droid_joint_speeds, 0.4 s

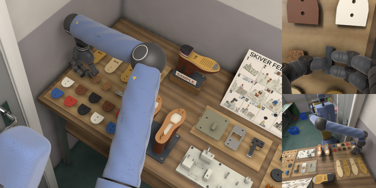R joints 111 0 -119 76 -66 27 92, 846 141 21, -1 0 -100, 28 96 0, 7, tips 0 -16 159, 15 13 160, -15 13 160. Torso joints 501. Base. Camera -167 -329 1384, 58 10 -81, 28 -96 8

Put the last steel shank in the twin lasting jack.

[0.12, 0.08, 0.01, 0.13, -0.01, 0.06, 0.02, 1.00, 0.000, 0.000, 0.000, 0.000, 0.000, 0.000, 0.000, -0.003, -0.001, -0.001, 0.000, 0.000, 0.000]
